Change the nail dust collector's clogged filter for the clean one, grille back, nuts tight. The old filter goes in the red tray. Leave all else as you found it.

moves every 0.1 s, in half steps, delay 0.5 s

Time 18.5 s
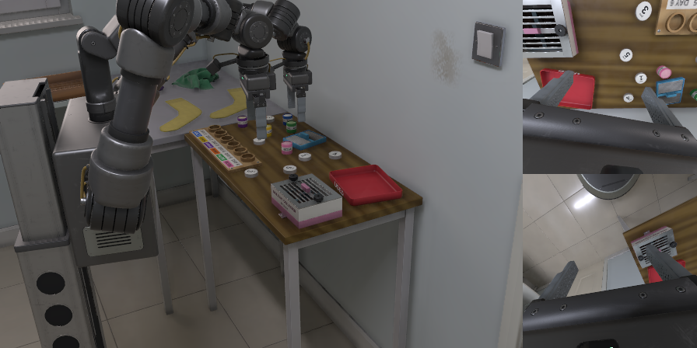C526 R489625566500600500482500598110e452548505 L516655665500600500482500598110e455578681

hold
R500496500 L500496500
R500486500e500486500 L500486500e500486500
R500472500e500472500 L500472500e500472500
R498458499e500458500 L500458500e500458500
R498448499e497454500 L498448499e500452497
R500444500e494452501 L498442499e498448496
R500448500e497454500 L500448500e500452497
R500454500e500454500 L500454500e500454500
R500454500e500454500 L500456500e502454501
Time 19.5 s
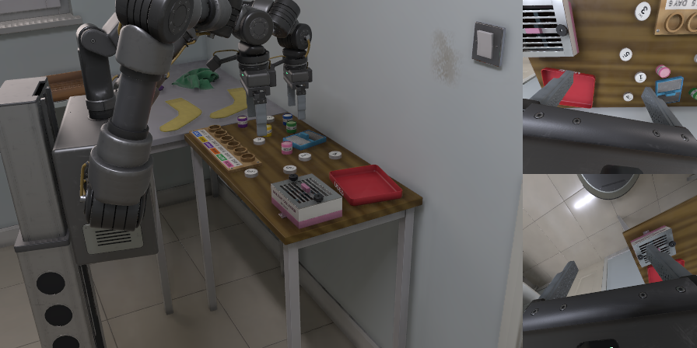C526 R489623566500600500482500598110e452545505 L516652665500600500482500598110e455576681

R500454500e500454500 L500454500e500454500
R500454500e500454500 L500454500e500456500
R500456500e500454500 L500454500e500454500
R500454500e500454500 L500454500e500454500
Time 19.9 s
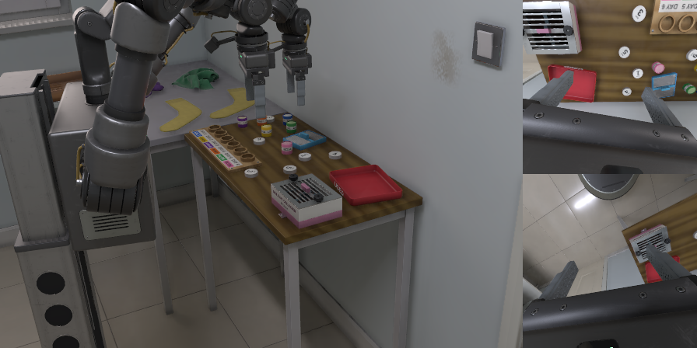C526 R489613566500600500482500598110e451536505 L516642665500600500482500598110e455566680

R500454500e500454500 L500454500e500454500
R500454500e501454498 L498456499e500454500
R498454499e500454500 L498454499e500454500
R498458499e503454500 L500458500e500456503
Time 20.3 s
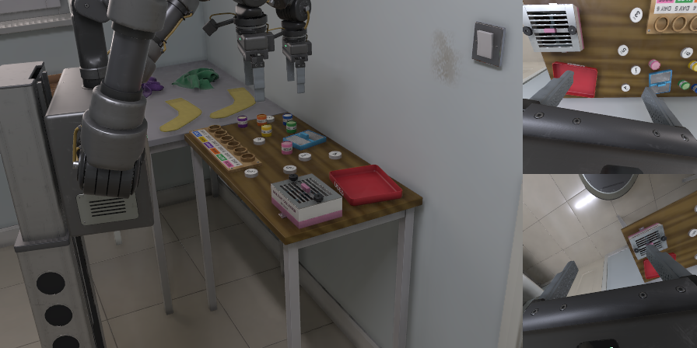C526 R489603566500600500482500598110e451527505 L516633665500600500482500598110e455557680

R500468500e508456499 L500466500e504460505
R500482500e508472499 L500482500e502476504
Re503488500
hold
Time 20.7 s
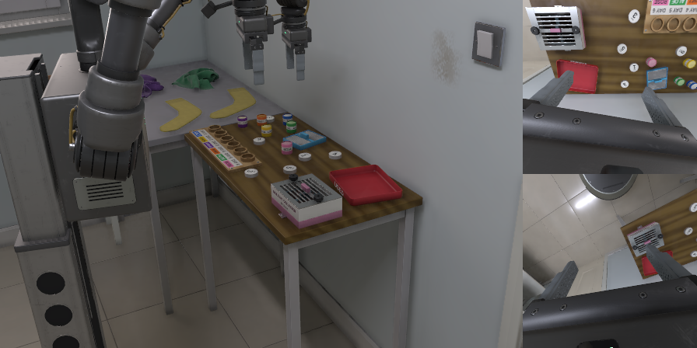C526 R489595566500600500482500598110e451518505 L516624665500600500482500598110e455548680

L500498500
hold
hold
B502500501
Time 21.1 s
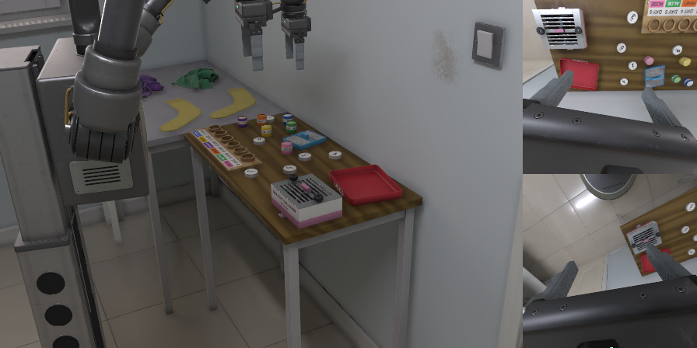C526 R489588566500600500482500598110e452510505 L516617665500600500482500598110e455541681

B511500510
B526501524
B540501538
R513504510 L510508510 B547502543
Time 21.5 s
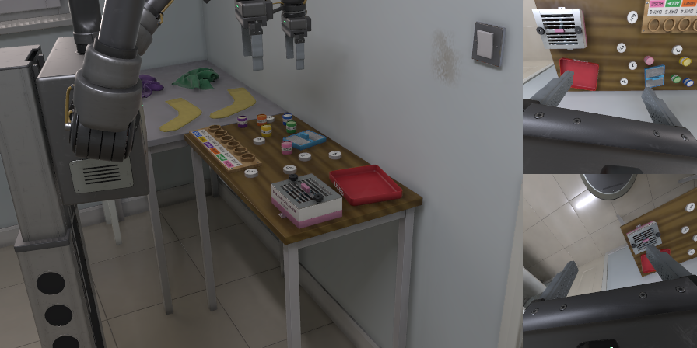C526 R489588566500600500482500598110e452510505 L516618665500600500482500598110e455541681

B546502542
B537501533
B521500518
R486494489 L488490489
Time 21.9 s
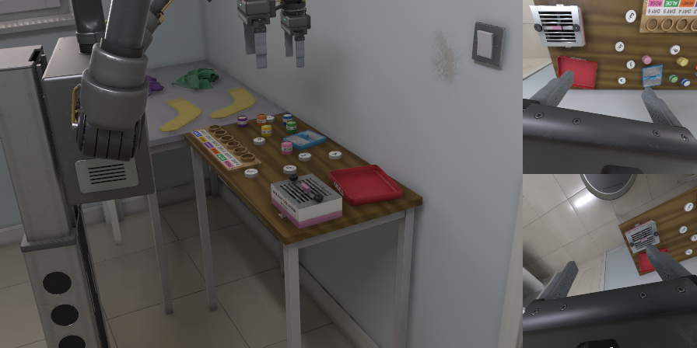C526 R492587569501600501479500598110e459510508 L516616669501600500479500598110e456541684

L490490487
hold
hold
hold
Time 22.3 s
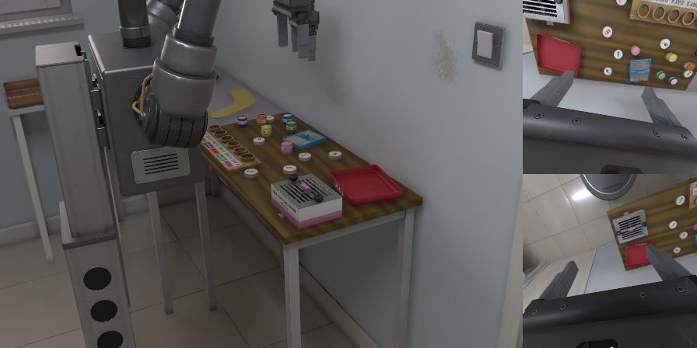C526 R513589587499600500468500595110e483510521 L524619689499600500468500595110e460541695

hold
hold
hold
hold
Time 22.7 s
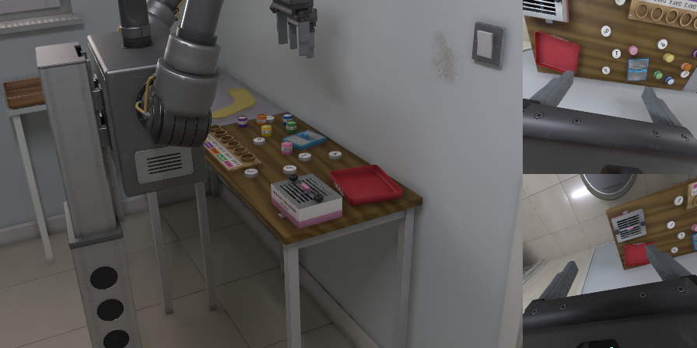C526 R511588587501600500467500594110e485510522 L522617689500600500467500594110e460541696

R502502501500502500500
R505504504500504500500
R504504501500508500500
R503504500500512500500
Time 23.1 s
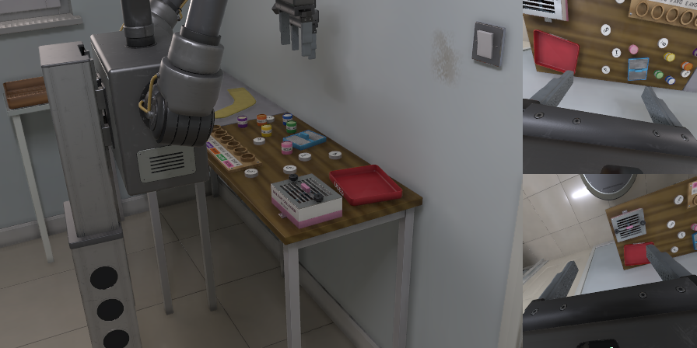C526 R513588588500600500467500594110e485510522 L523618690500600500466500594110e460541696

R503506500502518501500
R507510500502524501500
R512512501502528501500
R512514501500532500500e510504503
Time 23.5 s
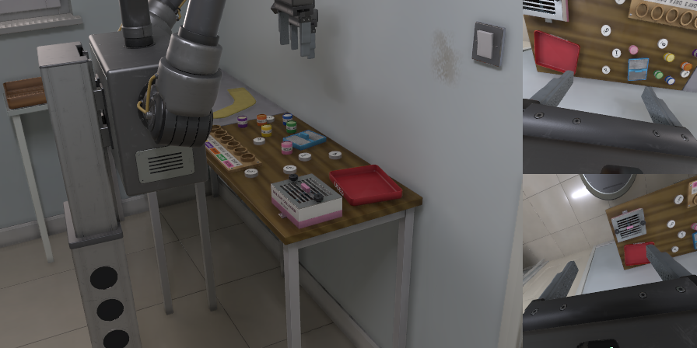C526 R512588588500600500468500595110e486510522 L523617690500600500467500594110e460541696

R510516503500536500500e511504506
R510518503500542500500e516506505
R513520502502546501500e523510502
R516522502502550501500e524512501
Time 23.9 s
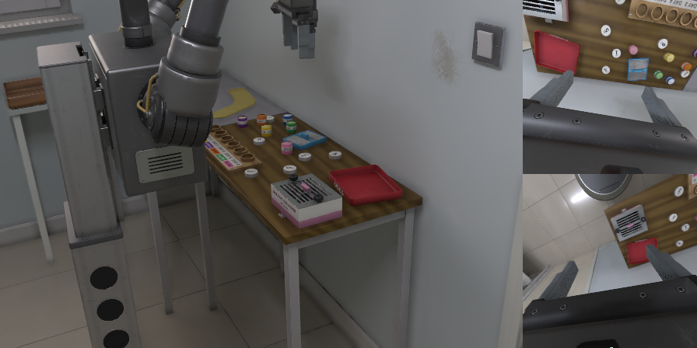C526 R513590588500600501479499598110e488511522 L523617690500600500467500594110e460541696

R519526501502552501500e526512502
R516526502500556503500e528512503
R516528502500562503500e529514504
R517530500500566503500e530516503
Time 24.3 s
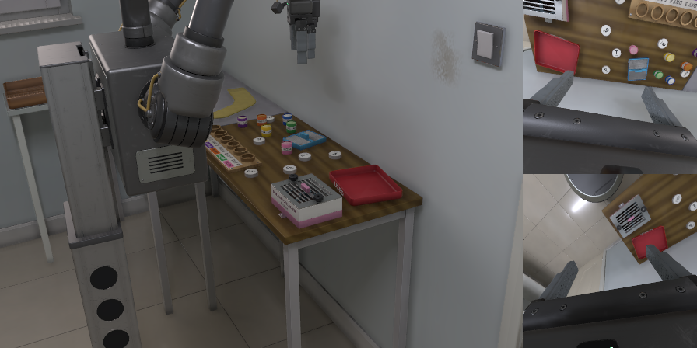C526 R515593588500600501503499600110e491512523 L523617690500600500467500594110e460541696

R519534501502568501500e532518504
R520534500500570503500e533518502
R520536500500574503500e535520503
R520538500500578503500e535522503
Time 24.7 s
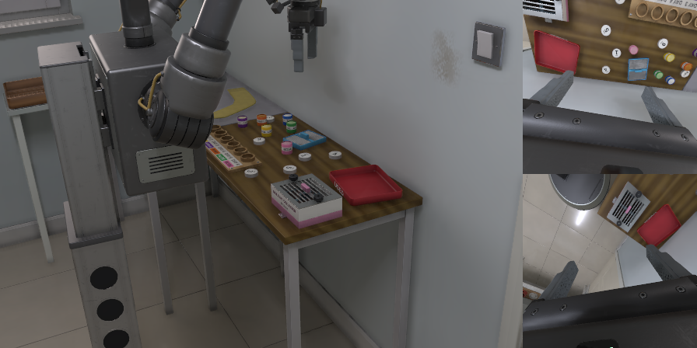C526 R519597589499600502537498593110e496514523 L523617690500600500467500594110e460541696

R518540499499580502500
R518540499499580502500
R518540499500584503500e536526505
R518542499499586504500e535526503
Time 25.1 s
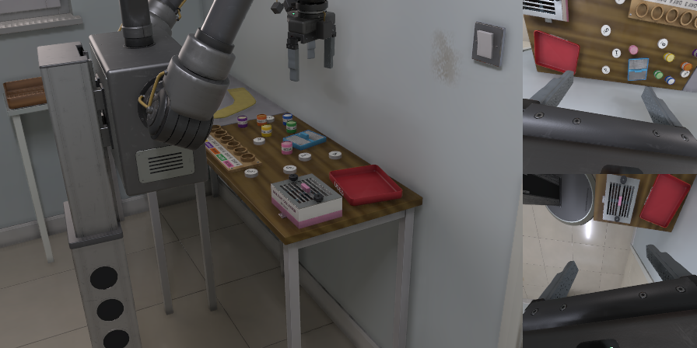C526 R522604589498600503574499567110e502518524 L523617690500600500467500594110e460541696

R517544498499586504500e535528503
R515546496498588503500e536530505
R516546495498588503500e536530502
R515546494498590503500e536532502
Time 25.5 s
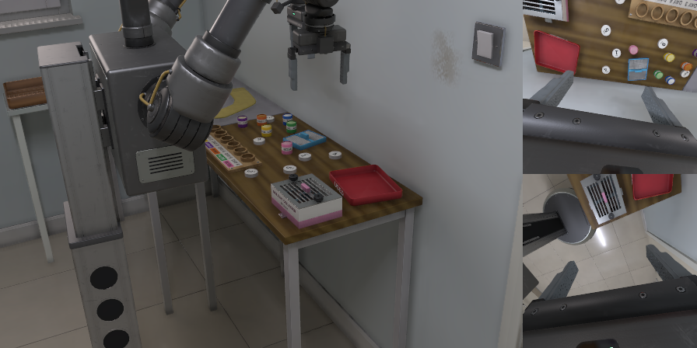C526 R526611589498600503598501520110e509522525 L523617690500600500467500594110e460541696

R515548494498590503500e534534501
R514548495499590502500e533534502
R513548492499592502500e532534501
R510546493498590503500e532534501
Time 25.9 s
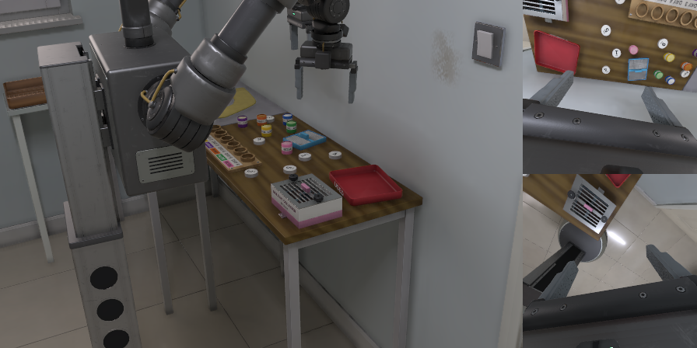C526 R530620589498600504593504463110e516528526 L523617690500600500467500594110e460541696

R510548490498590503500e532536501
R510548490498588503500e530536500
R507548490498586503500
R507546490498584503500
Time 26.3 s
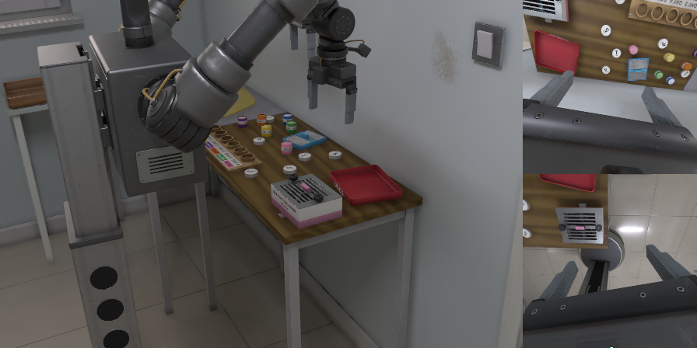C526 R533629587498600504555504416110e523534526 L523617690500600500467500594110e460541696

R507544490497584500500
R506542489497582500500
R503542490497580500500
R503542490499578502500e520532500
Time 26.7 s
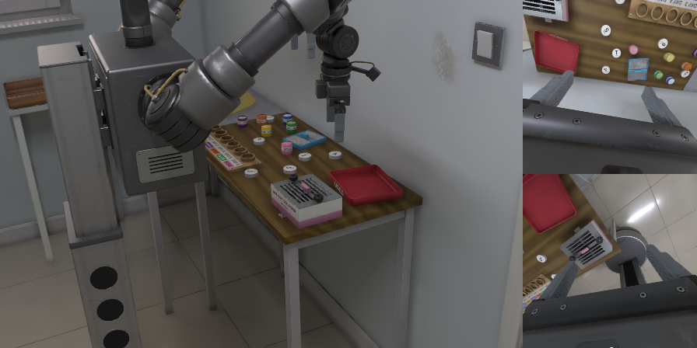C526 R535639586498600504497504400110e529541526 L523617690500600500467500594110e460541696

R503542490499576502500
R501540488499572502500
R498538489497570500500
R500534490497566500500
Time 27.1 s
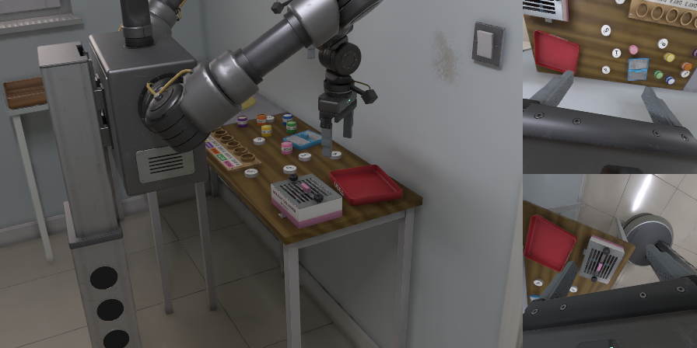C526 R536648584499600503444502417110e535549526 L523617690500600500467500594110e460541696

R500532490497562500500
R500530490499558502500
R498530489500556500500
R498528489500552500500
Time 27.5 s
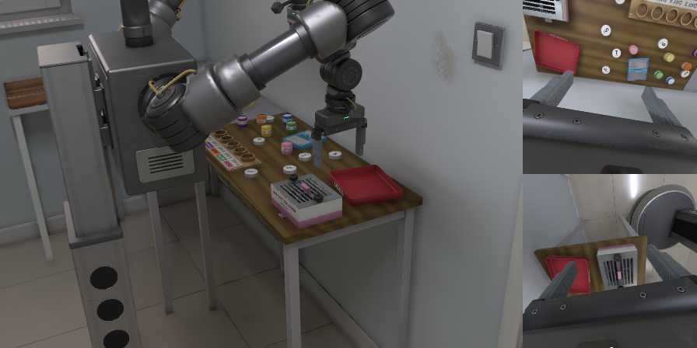C526 R537656582499600503410500456110e539556526 L523617690500600500467500594110e460541696

R497524490498548499500
R498522493497544500500
R498520493497540500500
R498518493500534500500
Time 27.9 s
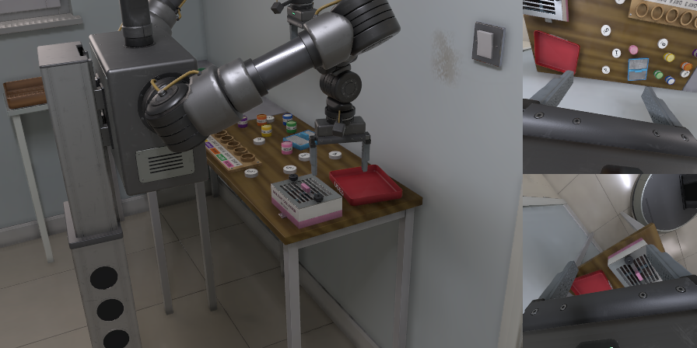C526 R537662580499600501400499497110e542562526 L523617690500600500467500594110e460541696

R499516494500530500500
R499514494500526500500
R499512494500522500500
R498508496500516500500
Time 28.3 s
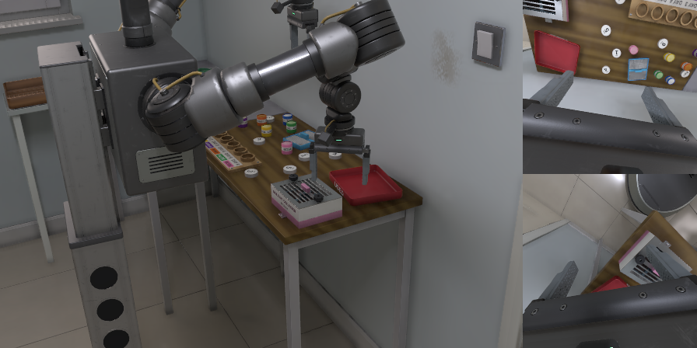C526 R536668578500600501405500531110e544567525 L523617690500600500467500594110e460541696

R498506499500512500500
R498504499500508500500
hold
hold
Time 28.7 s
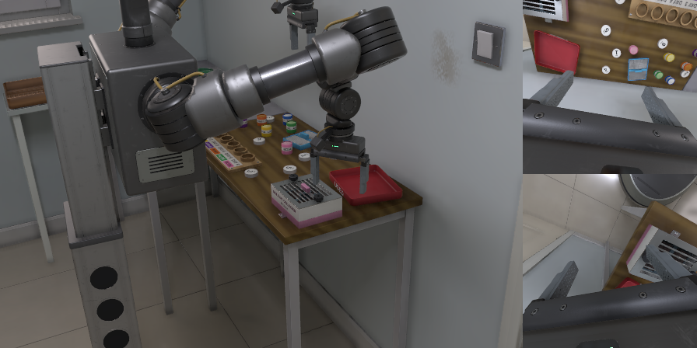C526 R536671577500600500414500550110e545570525 L523617690500600500467500594110e460541696

hold
hold
L500502500500504500500
L501506496502510501500
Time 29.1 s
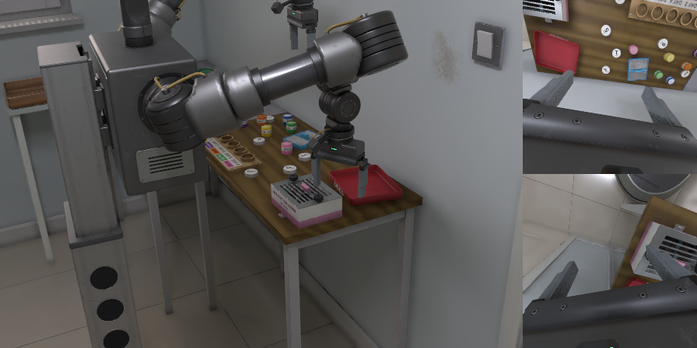C526 R536672577500600500419500558110e545572524 L523617690500600500467500594110e460541696

L503510492502518501500
L504516488502528501500
L504522485503538502500
L503526482505548504500e516512495
Re496492505 L504530478505558504500e519514494
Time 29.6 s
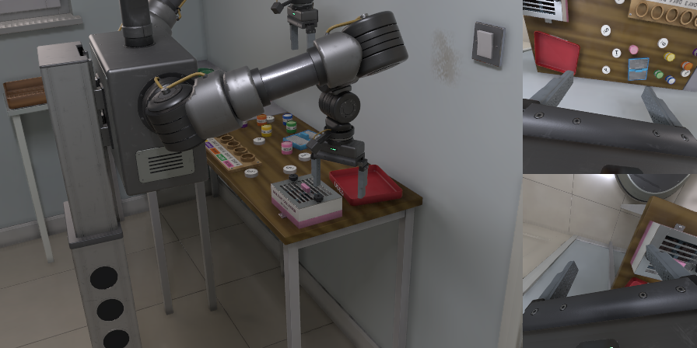C526 R536672576500600500419500559110e545572524 L523618690500600500468500595110e460541696

L505534474505566504500e521516495
L505540469504574505500
L505544466504580505500
L504548461502588507500e528518489
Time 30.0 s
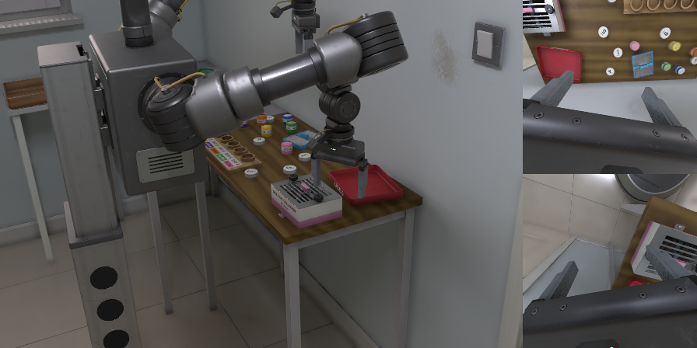C526 R536672576500600500419500559110e545572524 L523621687499600502488498599110e462541695

L504550458502596507500e530522490
L502552454501600508500e531524488
L499554452501604508500e531524485
L495556449500606510500e531526485
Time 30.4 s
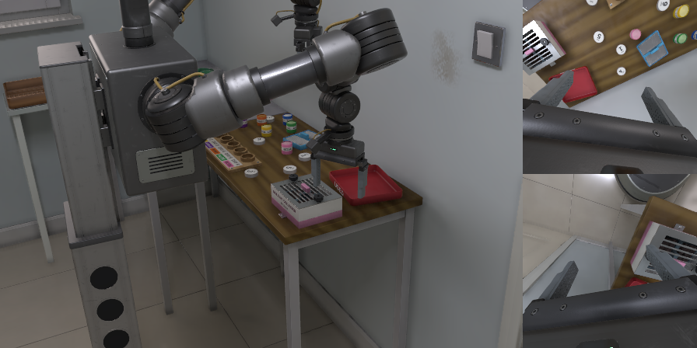C526 R536672576500600500419500559110e545571525 L524628682498600506534495594110e466544694

L495554446498608509500e531526485
L491556441497610510500e534528485
L488554442497608510500e532528484
L487554440496610509500e530530483
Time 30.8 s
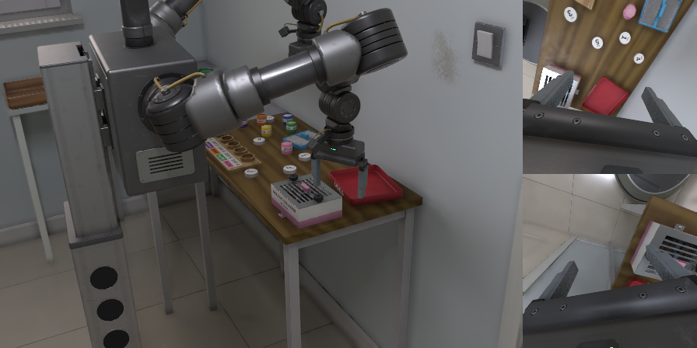C526 R536673576500600500419500558110e545571525 L525638674497600509584497554110e472548691

L484552441496608509500e527530487
L481550439495606506500e526528485
L480546440495600506500e526528485
L477542443494594505500e524528485
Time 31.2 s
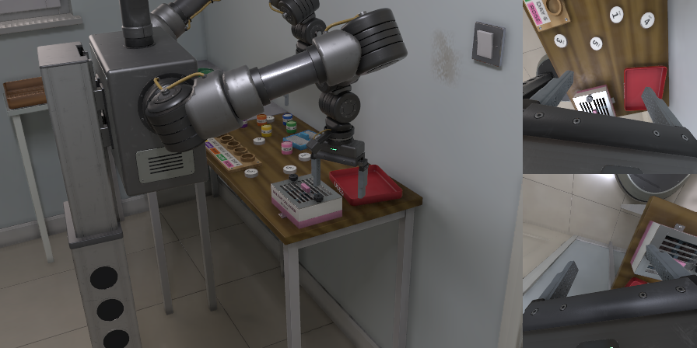C526 R536672576500600500419500559110e545571525 L524649663498599510599504484110e478553688

L478538446494590505500e521526485
L477534448494584505500e520524487
L476530452493576502500e517524488
L478526456493568502500e514522491
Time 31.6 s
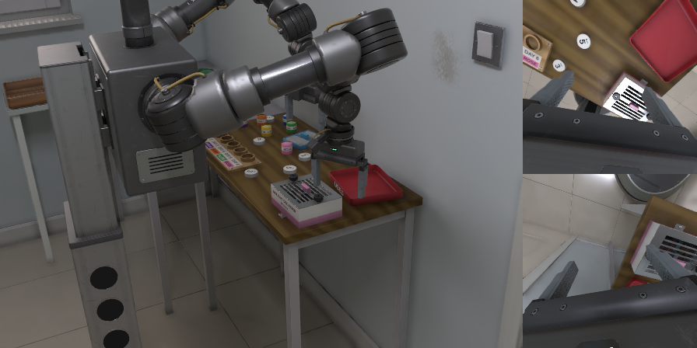C526 R536672576500600500419500558110e545571525 L521659651499600509563507423110e484559685

L480524463494560501500
L482518467494552501500
L485514474494542501500
L488510479496532502500
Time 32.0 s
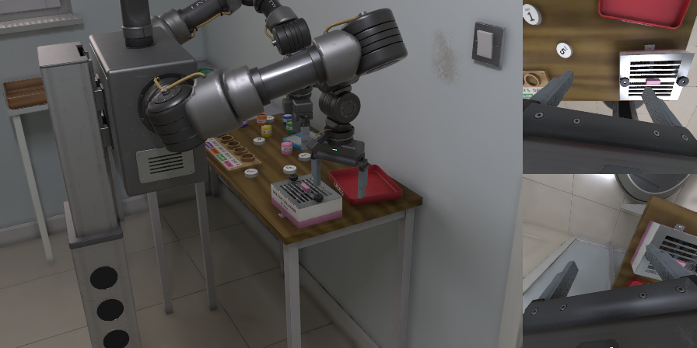C526 R536672576500600500419500559110e545571525 L516667641500600505509505401110e489564682

L491508486497522500500
L494506491500512500500
hold
hold
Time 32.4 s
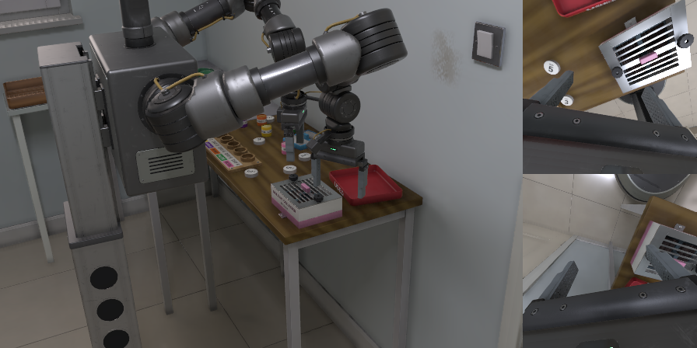C526 R536673576500600500419500558110e545571525 L513671634500600501469501405110e491567680

hold
R492504517500502500460 L498512499500500500460
R483510537500508500460 L498526499500500500460
R473520560498516499460 L498542499500502500460
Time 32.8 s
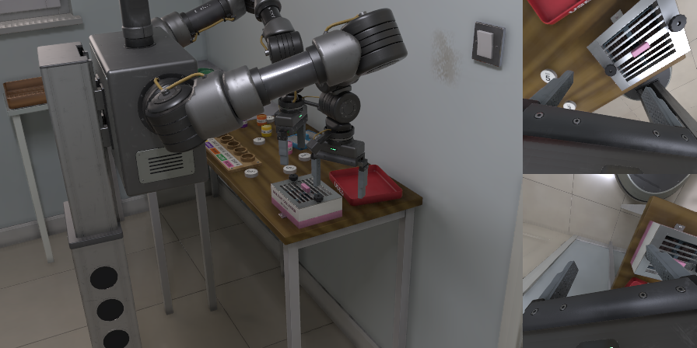C526 R536672576500600500419500558110e545571525 L511673631500600500457500410110e492569679

R467526575498522499460 L500548500498502499460
R462534581500518500460 L500546500498502499460
R463538577502512501470 L500536500500500500464
R473540557502516501500e490534564 L500520500
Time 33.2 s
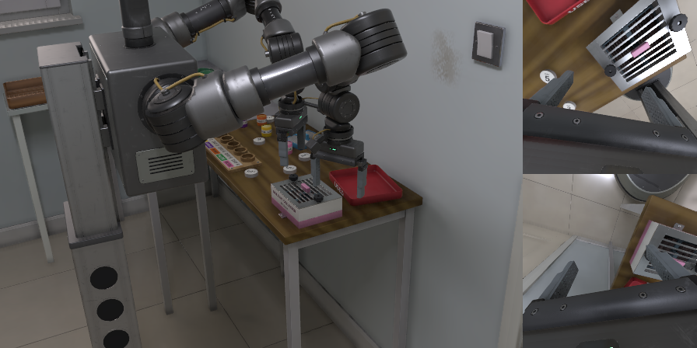C526 R535673578500600500419500559103e545571526 L511674631500600501457500410109e493569678

R481536536501522498500 L498508499500500500500
R491522516501518498500
hold
hold
